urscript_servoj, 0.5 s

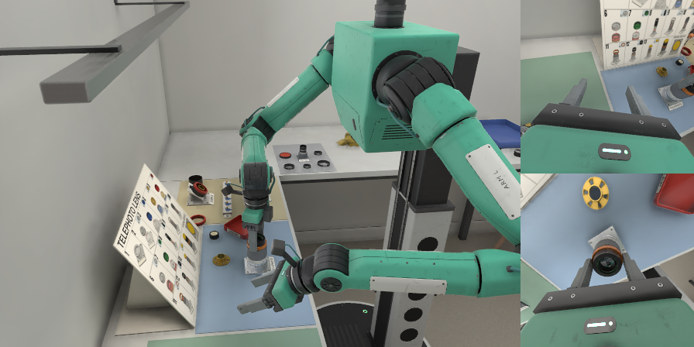R joints 48 5 -84 96 -132 94 108, 407 102 93, 0 0 -100, -37 -93 0, 57. L joints -34 47 8 122 -125 30 -14, 444 376 149, 74 -35 -57, -42 -91 0, 75. Torso joints 816. Base. Camera 482 1045 776, -8 -89 -44, -99 10 -1
servoj([0.8326, 0.0952, -1.4693, 1.6729, -2.3025, 1.6469, 1.8910]) # right
rq_move(124) # right
servoj([-0.5994, 0.8284, 0.1474, 2.1296, -2.1756, 0.5225, -0.2502]) # left
rq_move(82) # left
set_torso([0.816])
set_base([0.000, 0.000, 0.0000])

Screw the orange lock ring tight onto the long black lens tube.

servoj([0.6595, 0.0586, -1.2824, 1.6697, -2.4816, 1.7782, 2.7251]) # right
rq_move(147) # right
servoj([-0.5985, 0.8278, 0.1465, 2.1290, -2.1763, 0.5226, -0.2503]) # left
set_base([0.000, 0.000, -0.0002])
